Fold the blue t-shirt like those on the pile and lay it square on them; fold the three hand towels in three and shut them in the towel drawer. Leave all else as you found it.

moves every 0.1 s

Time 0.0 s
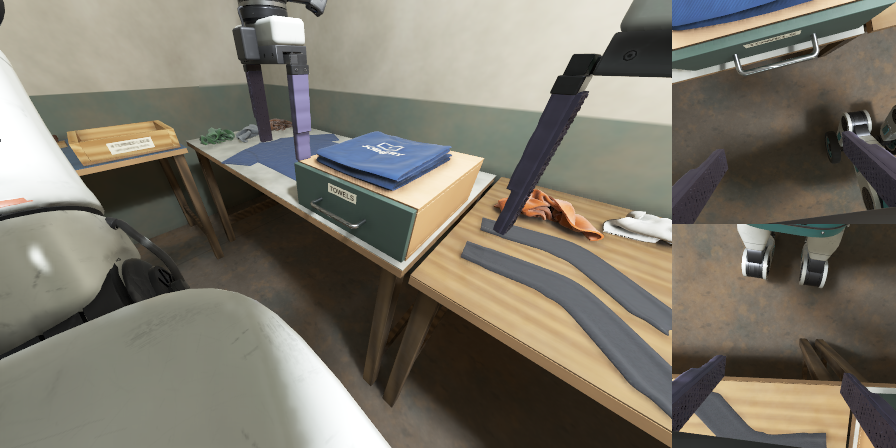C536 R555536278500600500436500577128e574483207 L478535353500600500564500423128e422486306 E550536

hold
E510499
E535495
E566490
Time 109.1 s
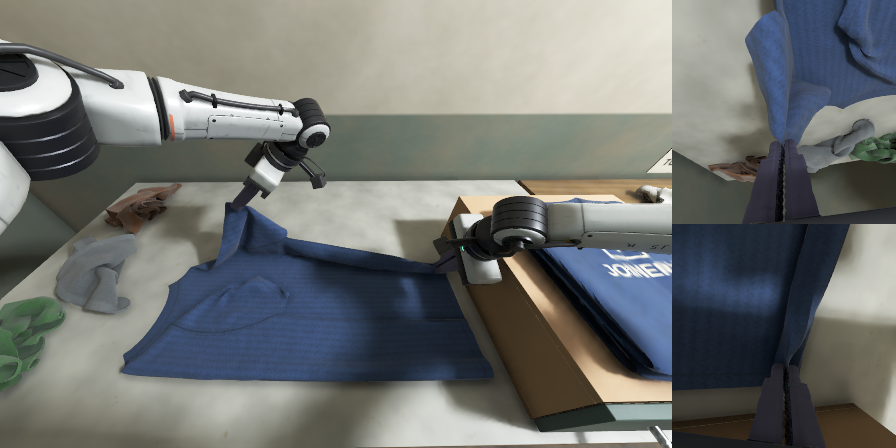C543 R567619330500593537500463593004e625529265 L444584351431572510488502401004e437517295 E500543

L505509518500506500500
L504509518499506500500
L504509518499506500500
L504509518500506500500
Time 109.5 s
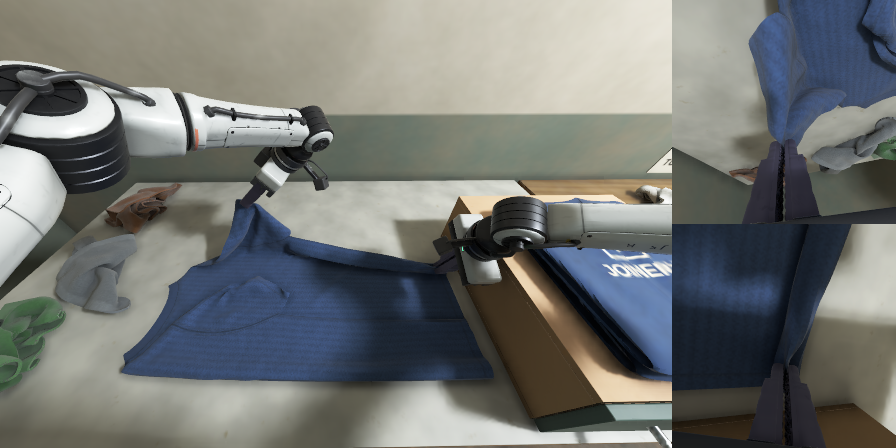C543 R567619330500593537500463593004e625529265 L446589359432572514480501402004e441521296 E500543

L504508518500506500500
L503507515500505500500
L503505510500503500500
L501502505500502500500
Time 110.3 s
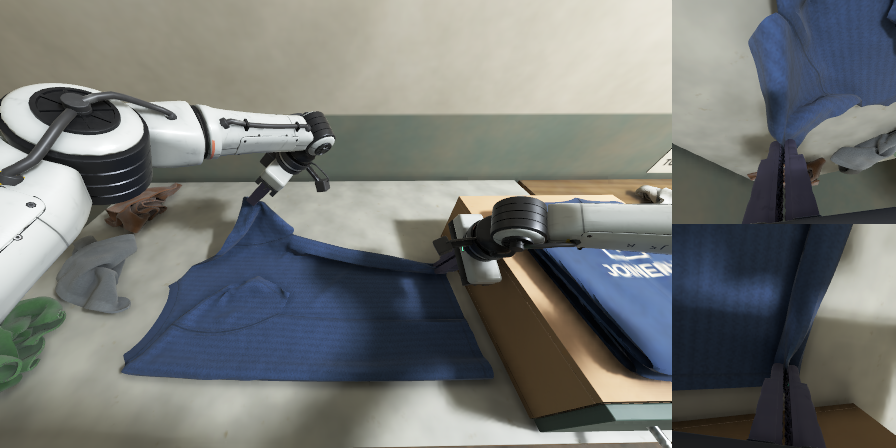C543 R567619330500593537500463593004e625529265 L447591365433572519474500404004e445525297 E500543

hold
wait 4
L499496495500499500500
L498491488500497500500
L497488482500495500500e491485496
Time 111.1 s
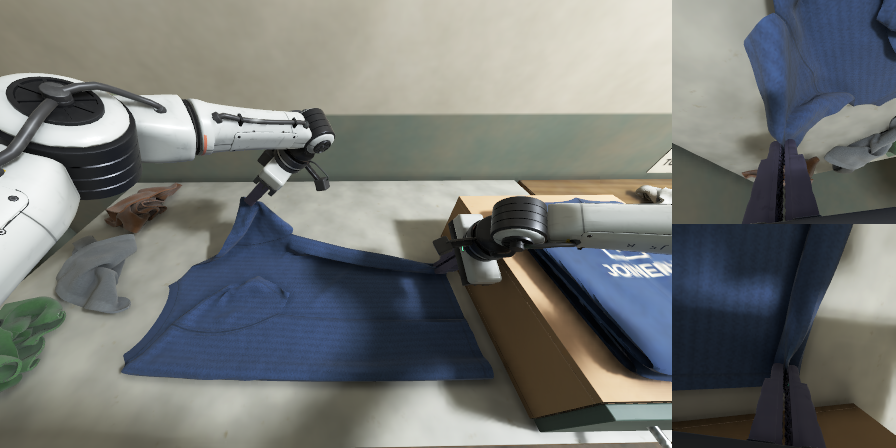C543 R567619330500593537500463593004e625529265 L447589361432572517477501403004e443523297 E500543

L497487478501494500500
L496488476501494500500
L497491476500494500500
L497493477500494500500
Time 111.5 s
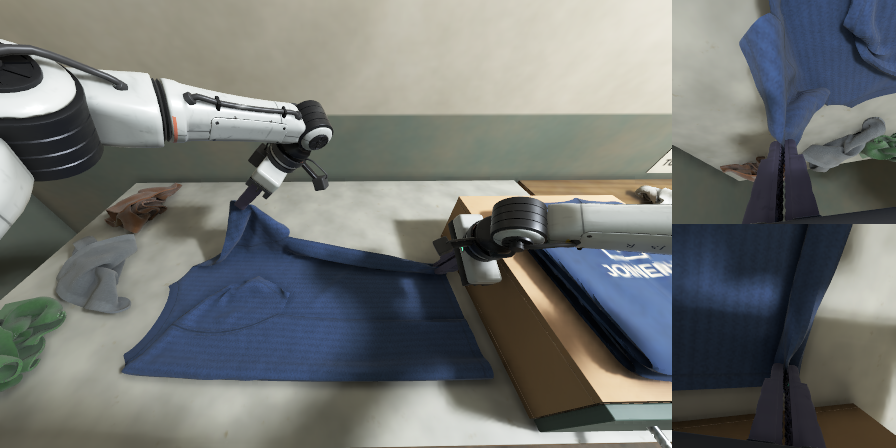C543 R567619330500593537500463593004e625529265 L445584351431572512485503401004e438517295 E500543

L497495478500494500500
L497497479500494500500
L498499479501493500500
L499501479501493499500e493495497
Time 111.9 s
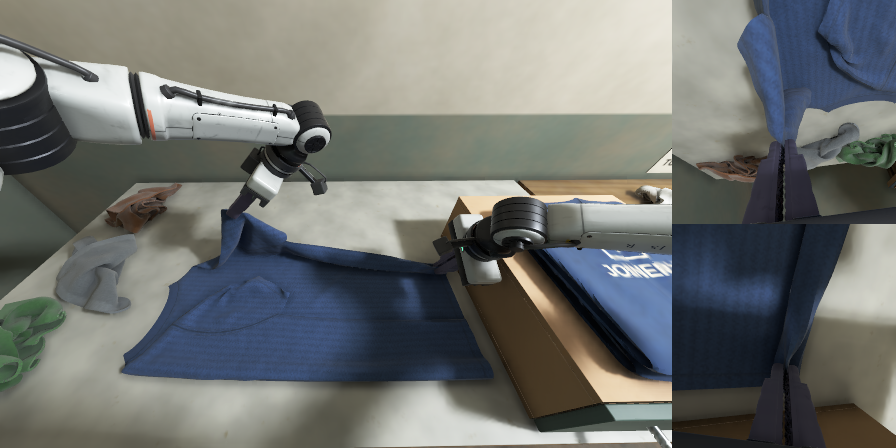C543 R567619330500593537500463593004e625529265 L444583341431572507494504400004e433514294 E500543

L499504480501494499500e493496497
L498509482502494499500e492500499
L499514482502494499500
L500518482502494499500
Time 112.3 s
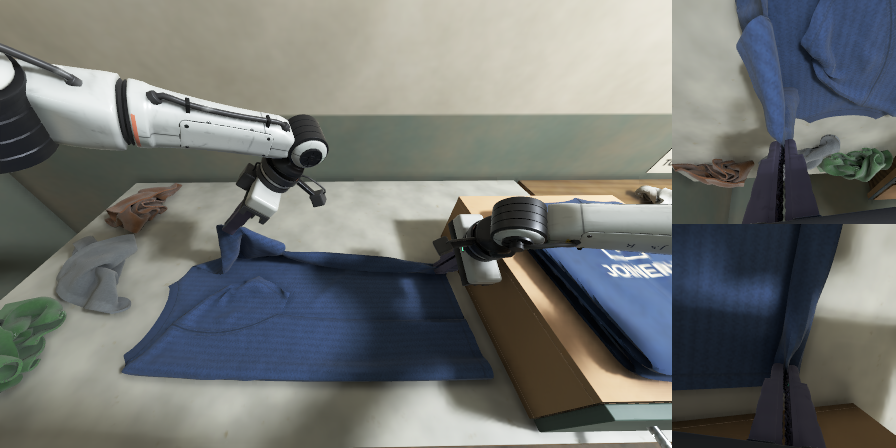C543 R567619330500593537500463593004e625529265 L444588333432573503503508400004e430514293 E500543

L499520483502494499500
L499521483502494498500
L499520483503494498500
L499518482503493498500
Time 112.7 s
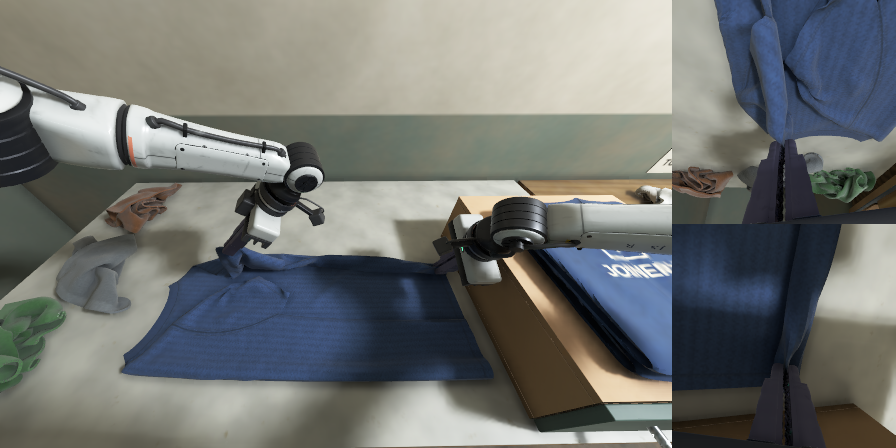C543 R567619330500593537500463593004e625529265 L443597325433574501512512401004e427518294 E500543

L500517481502492498500
L500516482501492498500e495505500
L499515482501491497500e493503499
L499515481502491497500
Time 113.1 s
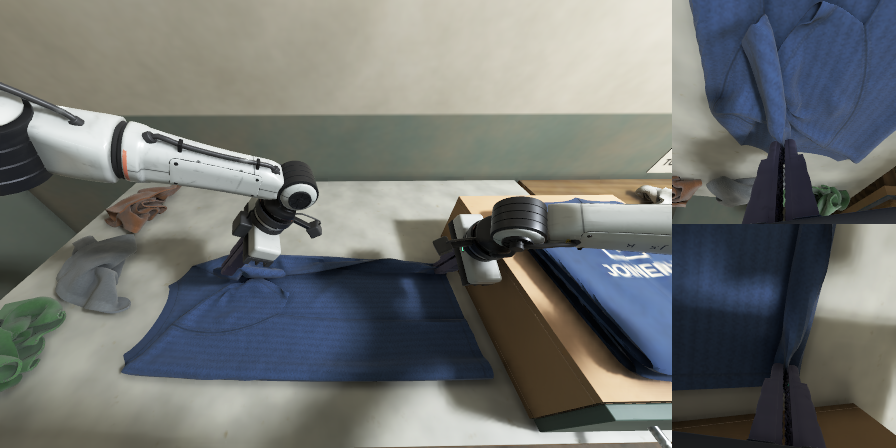C543 R567619330500593537500463593004e625529265 L443604317436577494526514404004e424520294 E500543

L499515481502491497500
L500513485501492498500
L500509490501494499500
L500504494
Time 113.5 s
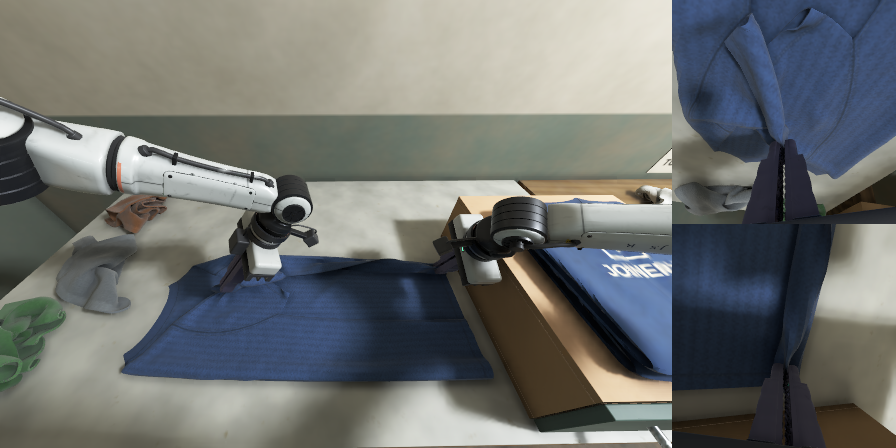C543 R567619330500593537500463593004e625529265 L443609311439578490535515408004e421523294 E500543

L500501498
hold
hold
hold
L500502497500499499500
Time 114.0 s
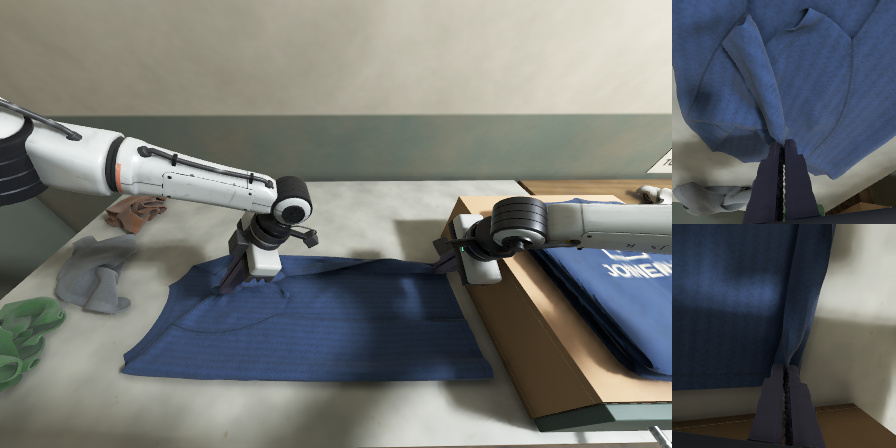C543 R567619330500593537500463593004e625529265 L443609311439578490535515408004e421523294 E500543

L499504493501498499500
R500500499 L498505489502497499500
R500500498 L498506487502496499500
L498507486501495498500
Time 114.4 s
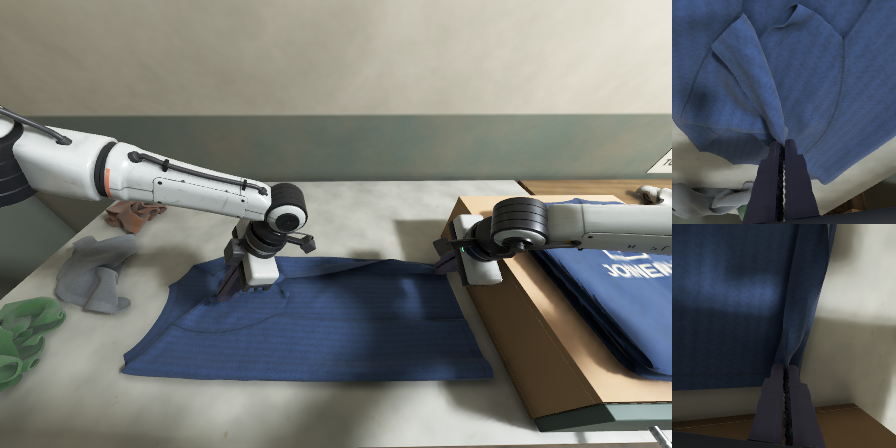C543 R567619330500593537500463593004e625529265 L442611307441580489539517410004e418524293 E500543

R500501499 L498507485501495498500
R500501499 L498506485501496499500
R500501498499500500500 L498506485500497499500
R500501498498500500500 L498506484500497498500
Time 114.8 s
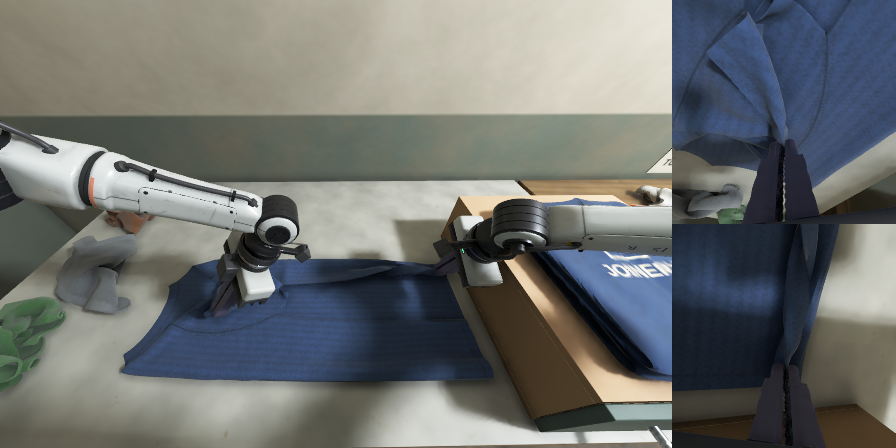C543 R567619329500593537500463593004e625529265 L441614300443581487545517412004e415525292 E500543

R500501499498500500500 L499505485500497498500
L499504488500498498500e497498498
R500500500499500500500 L499503491e497497498
Re499497501
